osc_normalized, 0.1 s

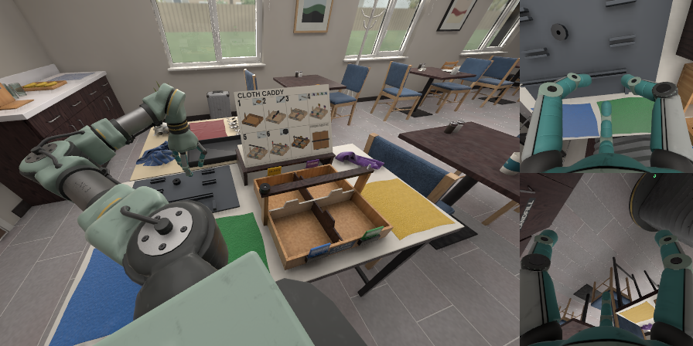R 334 -406 241, 0 0 -100, 0 100 0, 142, tips 0 -82 147, 71 41 147, -71 41 147. L 122 640 145, 0 -1 -100, 99 12 0, 50, tips 0 33 146, 29 -17 147, -28 -16 147. Base. Head 58 40. Camera 67 73 548, 40 65 -64, 85 -53 0

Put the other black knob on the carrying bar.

[0.000, 0.000, 0.000, 0.000, 0.000, 0.000, -1.00, 0.000, 0.000, 0.000, 0.000, 0.000, 0.000, 0.000, 0.000, 0.000, -0.034, 0.058, -0.028, -0.003, 0.001, 0.110, 0.30, 0.000, 0.000, 0.000, 0.000, 0.000, 0.000, 0.000, 0.000, 0.000, 0.000, 0.000, 0.000, 0.000, 0.000]
